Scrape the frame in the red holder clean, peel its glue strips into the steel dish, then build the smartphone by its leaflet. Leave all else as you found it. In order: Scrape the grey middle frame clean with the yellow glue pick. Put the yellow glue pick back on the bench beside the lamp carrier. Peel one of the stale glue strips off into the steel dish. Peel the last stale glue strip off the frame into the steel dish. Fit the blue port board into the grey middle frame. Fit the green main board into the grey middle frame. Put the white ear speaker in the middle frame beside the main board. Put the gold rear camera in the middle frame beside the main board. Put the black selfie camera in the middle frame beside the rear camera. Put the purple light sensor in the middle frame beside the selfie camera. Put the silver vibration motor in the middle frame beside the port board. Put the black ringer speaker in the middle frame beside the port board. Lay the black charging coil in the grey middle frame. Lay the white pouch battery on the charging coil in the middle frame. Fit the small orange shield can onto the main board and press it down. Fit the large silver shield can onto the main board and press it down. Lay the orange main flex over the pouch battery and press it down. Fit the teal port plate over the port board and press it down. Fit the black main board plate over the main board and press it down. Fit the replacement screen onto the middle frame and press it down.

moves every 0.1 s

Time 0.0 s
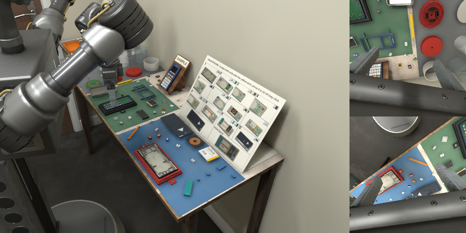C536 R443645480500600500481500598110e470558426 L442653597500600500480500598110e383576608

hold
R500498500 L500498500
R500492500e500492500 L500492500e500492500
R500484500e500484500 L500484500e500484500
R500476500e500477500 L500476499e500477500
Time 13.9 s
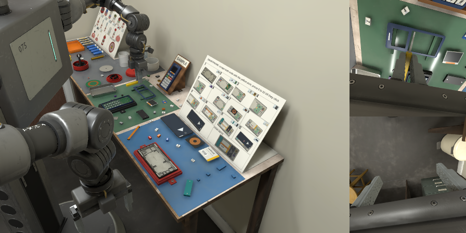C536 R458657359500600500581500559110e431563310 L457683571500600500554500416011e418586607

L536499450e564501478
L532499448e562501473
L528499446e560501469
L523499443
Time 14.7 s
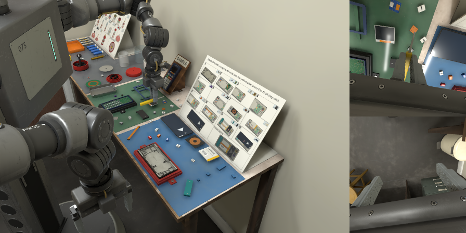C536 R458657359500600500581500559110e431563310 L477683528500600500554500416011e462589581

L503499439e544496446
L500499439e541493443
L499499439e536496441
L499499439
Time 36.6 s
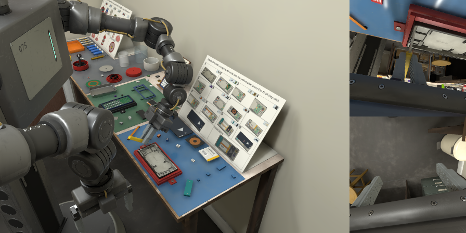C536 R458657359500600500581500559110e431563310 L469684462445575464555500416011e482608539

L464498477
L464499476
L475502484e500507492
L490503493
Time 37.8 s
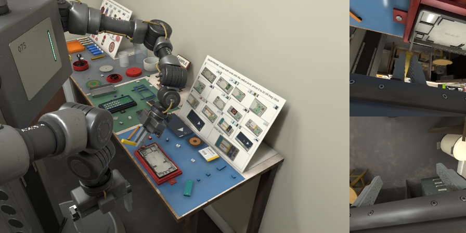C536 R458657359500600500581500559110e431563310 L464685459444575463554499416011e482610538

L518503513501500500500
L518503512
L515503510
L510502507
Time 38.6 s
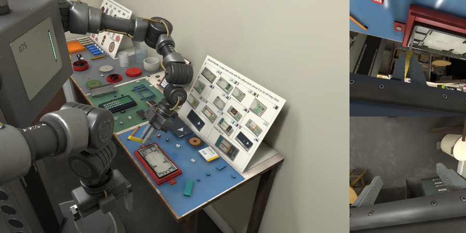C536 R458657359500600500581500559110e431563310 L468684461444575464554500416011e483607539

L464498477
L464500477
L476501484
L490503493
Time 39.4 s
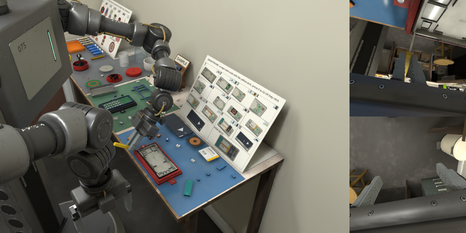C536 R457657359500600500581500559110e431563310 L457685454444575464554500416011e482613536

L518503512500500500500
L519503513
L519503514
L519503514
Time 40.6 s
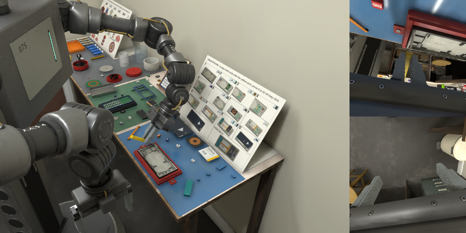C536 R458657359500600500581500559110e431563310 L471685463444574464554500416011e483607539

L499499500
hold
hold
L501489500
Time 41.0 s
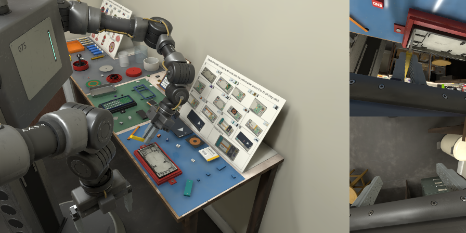C536 R458657359500600500581500559110e431563310 L470684463444575464554500416011e483607539

L502479499500500499500
L505479495503500494500e505481499
L508489492507500489500
L511499488510500486500
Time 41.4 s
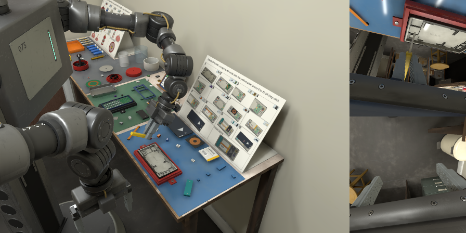C536 R458657359500600500581500559110e431563310 L473678461451581468554500416011e484602538

L513503487511500484500
L514505487511500483500
L514505487511500483500
L514505487511500483500
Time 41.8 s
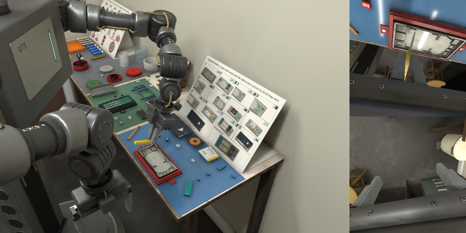C536 R458657359500600500581500559110e431563310 L478680456471594481554500416011e487597528

L514504487511500483500
L513504487511500483500
L513503488511500484500e503482457
L512503490509500486500e501480461
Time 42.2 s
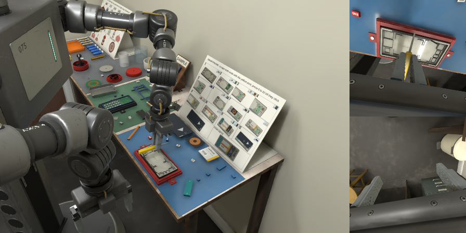C536 R458657359500600500581500559110e431563310 L483682451492600495554500416011e488592513

L510501492507500488500e500483467
L506500495504500493500
hold
hold
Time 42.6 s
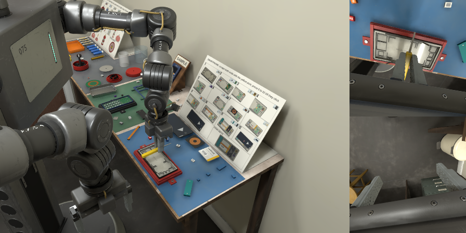C536 R458657358500600500581500559110e431563310 L485682449500600500555500416011e488588504

hold
hold
hold
L496500512
L492501526
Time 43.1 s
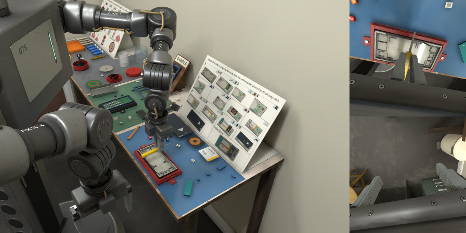C536 R458657358500600500581500559110e431563310 L485682450500600500555500416011e488588505

L487501543
L484501553e500497548
L484500559
L486500560500500501500
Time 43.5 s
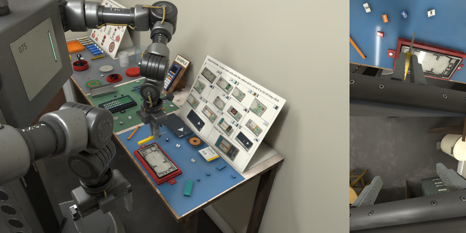C536 R458657359500600500581500559110e431563310 L480682469500600499555499416011e489587523

L490501561
L495501561
L498501561
L499500561e477495561
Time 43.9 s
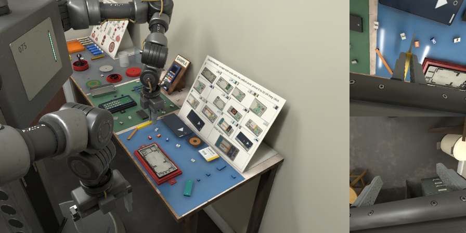C536 R458657359500600500581500559110e431563310 L477682492500600499555500416011e483587547

L499500562500500501500e472494560
L499500561e468494559
L499501561e464496556
L497501562e460495555
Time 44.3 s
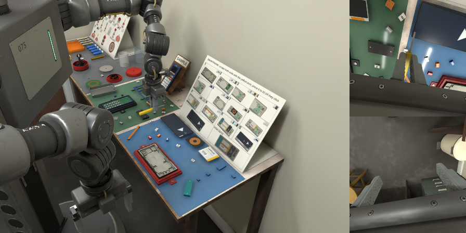C536 R458657359500600500581500559110e431563310 L477683516499600499555500416011e472585570

L493500561
L487500560
L482500559
L479500558
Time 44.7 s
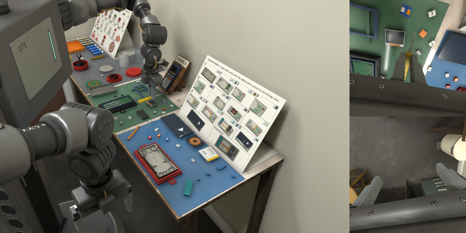C536 R458657359500600500581500559110e431563310 L473683539499600499555500416011e454584589

L476501556
L473501555500500501500
L469500552
L465500550
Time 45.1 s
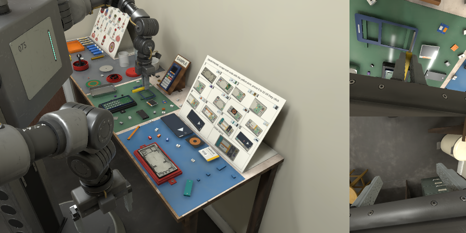C536 R458657359500600500581500559110e431563310 L463683561498600499554500416011e431585603

L462500548
L462501548
L465500551
L469501553500500501500e440503506
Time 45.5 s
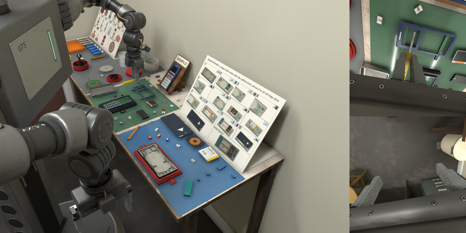C536 R458657359500600500581500559110e431563310 L449683580498600499554500416011e406585609

L472501554e449506502
L476504551
L483514538
L490525523
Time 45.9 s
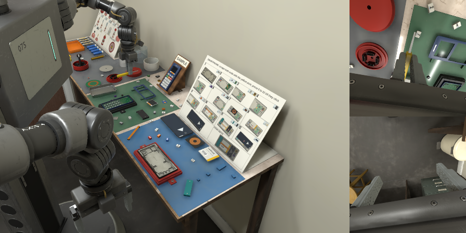C536 R458657359500600500581500559110e431562310 L440685599497600498554500416011e390587610

L497529510
L499527504
L500517500
hold
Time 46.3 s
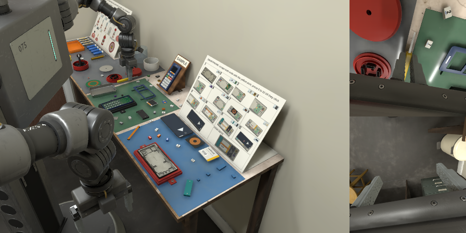C536 R458657359500600500581500559110e431562310 L439695602497600499554501416011e395587610

hold
hold
hold
hold
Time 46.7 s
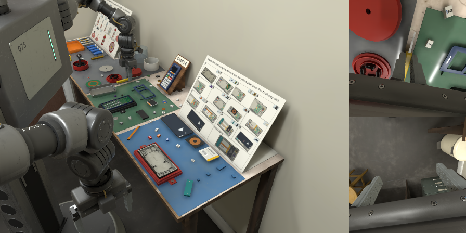C536 R458657359500600500581500559110e431562310 L439695602497600499554501416011e394587610

L501500500
L501500499
hold
hold
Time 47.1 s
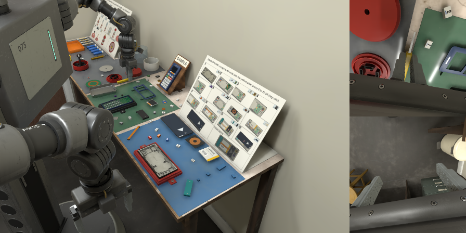C536 R458657359500600500581500559110e431562310 L439696601497600499554501416011e395587610

hold
L500502500
L500505500
L500507500e508496501
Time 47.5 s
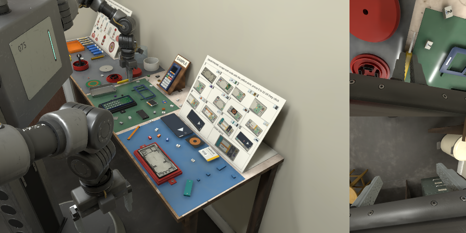C536 R458657359500600500581500559110e431562310 L439697601497600499554500416011e396587610

L499507500
L499505500
hold
hold
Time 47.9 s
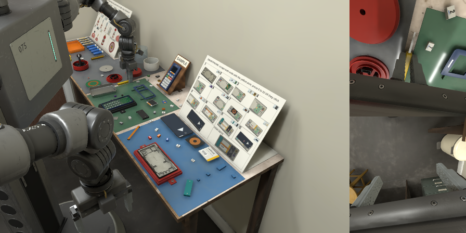C536 R458657359500600500581500559110e431563310 L439698601497600499554500416011e398586610

L499500500499500500500
hold
L500500500
hold
L500500500500500500510
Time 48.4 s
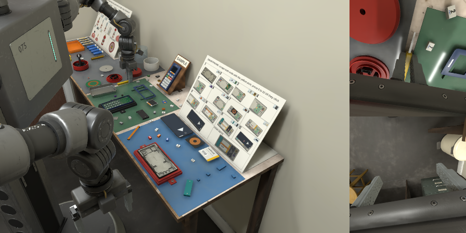C536 R458657359500600500581500559110e431563310 L439698601497600498554500416011e398586610

L500500500500500500509
hold
hold
L500496500
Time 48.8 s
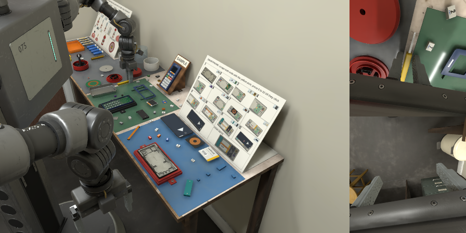C536 R458657359500600500581500559110e431563310 L439698601497600498554500416020e398586610

L500488500
L500482501
L501480500
L500485500
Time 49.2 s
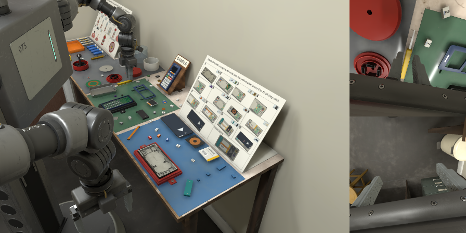C536 R458657359500600500581500559110e431563310 L439693602497600498554500416020e394585610

hold
hold
hold
L502488496
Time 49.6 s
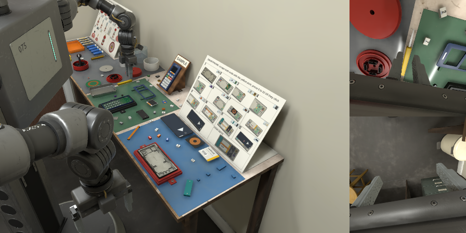C536 R458657359500600500581500559110e431563310 L439691602497600498554500416020e393585610

L505477489
L514475473
L522480457501500500500
L529484447
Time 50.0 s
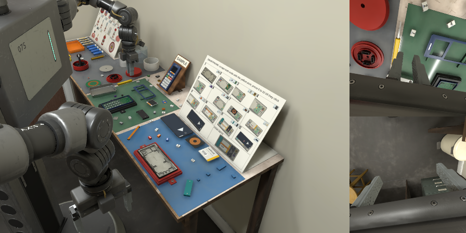C536 R457657359500600500581500559110e431563310 L443683592497600498554500416020e395584610

L530485447501500499500
L532486449
L534485450
L536485451e560498487
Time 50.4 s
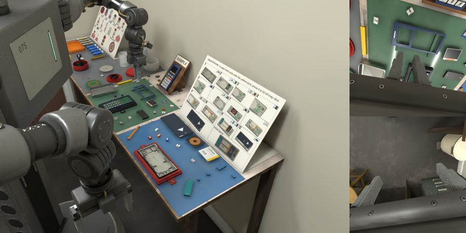C536 R458657359500600500581500559110e431563310 L456677572499600499555500416020e414585608

L537485451e562494482
L535486450500500500500e562493478
L532486448e560492474
Re499501500 L527486446500501499500e559487469
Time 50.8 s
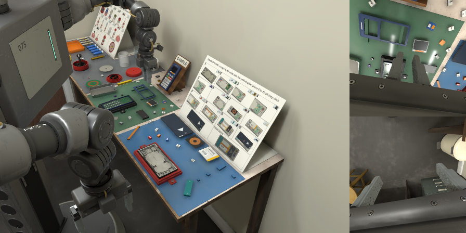C536 R458657359500600500581500559110e431563310 L469672553499600499555500416020e438582600

L523485445e557480463
L518485444501500499500e556476458
L515485445e550480457
L510488453e539484463
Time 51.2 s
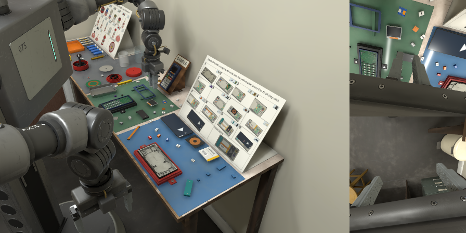C536 R458657359500600500581500559110e431562310 L477666531500600500554500416020e459574584

L506492465e527488470
L502496481e514491484
L500498493
hold
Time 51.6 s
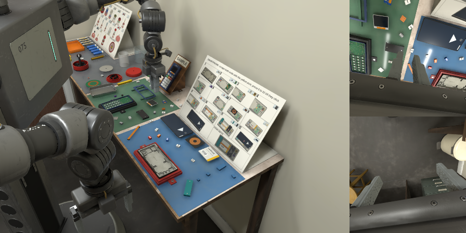C536 R458657358500600500581500559110e431562310 L478664522500600500554500416020e466571576

hold
hold
hold
B500500501
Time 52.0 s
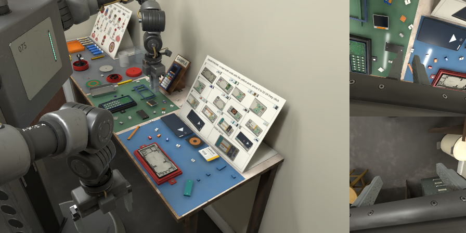C536 R458657359500600500581500559110e431562310 L478664522500600500554500416020e466571576

L500500500 B500500508
B500500521
L500500501 B500500536
R501499502 B500500550
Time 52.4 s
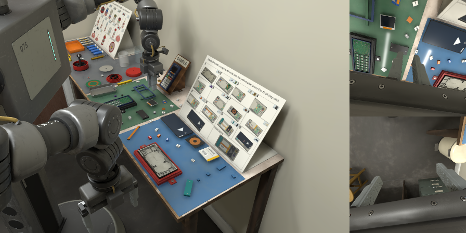C536 R463657363500600500578500563110e439562314 L474664527500600500559500419020e459571581

L499500503 B500500562
B500500570
R500500501 B500500575
B500500575
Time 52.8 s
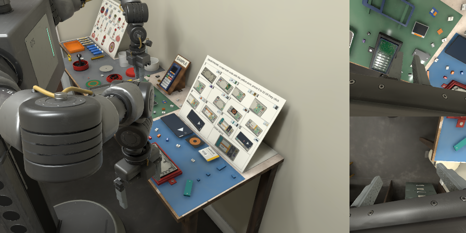C536 R479657384500600500564500577110e465562330 L458664547500600500573500432020e432571597

B500500574
B500500568
B500500560
L500500499 B500500549
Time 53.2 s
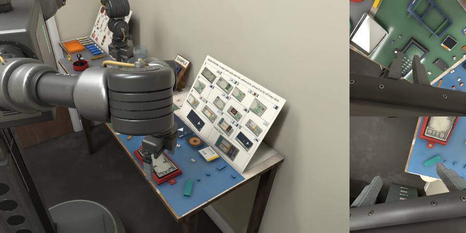C536 R490657407500600500547500588110e488562352 L437664563500600500586500448020e402571606

B500500535
R500500498 L501500499 B500500520
B499500504
R500500497 L502499498 B498500488
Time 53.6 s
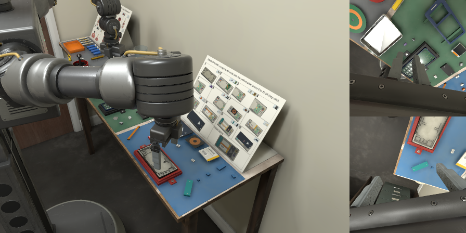C536 R493657416500600500541500591110e494562360 L429664568500600500589500454020e392571608

L501499498 B495500472
R499500498 L501499498 B493500457
R499500498 B490501445
B488501435
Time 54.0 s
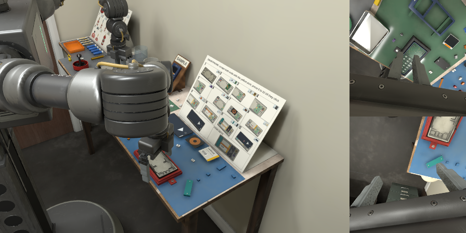C536 R485657401500600500551500586110e480562346 L439664559500600500583500445020e407571604

R499500498 L500500499 B487501429
L500500499 B487501425
L500500500500501500500 B486501425
B487501428
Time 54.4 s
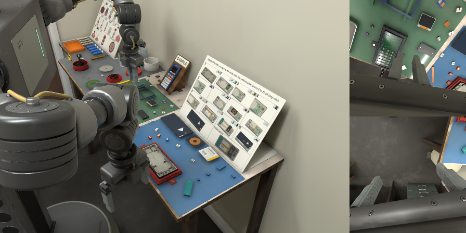C536 R469657378500600500566500575110e449563322 L453664542500600500572500430020e433571590

B488501434
B490501443
B492501456
R501500502 B495500470
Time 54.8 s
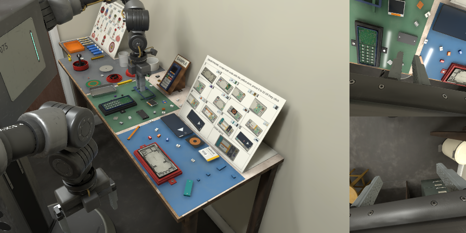C536 R447657358500600500579499561110e422563309 L464664522500600500556500417020e451571576

B497500485
R502500502 L500500502500499500500
hold
hold
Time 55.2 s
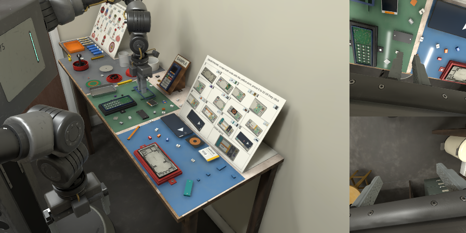C536 R444657357500600500581500559110e418563308 L465664520500600500554500416020e453571574

hold
hold
L504503489500507500500
L510507477500514500500
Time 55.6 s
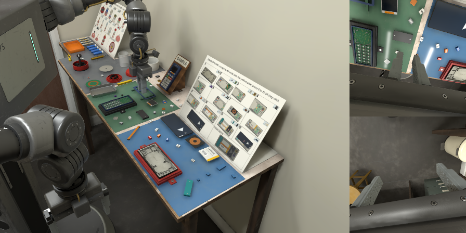C536 R444657357500600500581500559110e418563308 L465664519500600500552500415020e454571573

L516511460500523500500
L521513450500529500500
L522515443500533500500
L523516443500534500500e529508442
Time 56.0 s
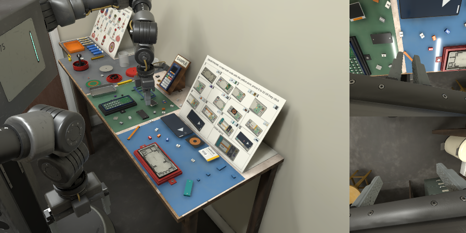C536 R444657357500600500581500559110e418563308 L473669502499600501519501402020e466574556

L523516443499534500500e524508441
L523515444499534499500e520506442
L523515444499534499500
L523515443500535499500
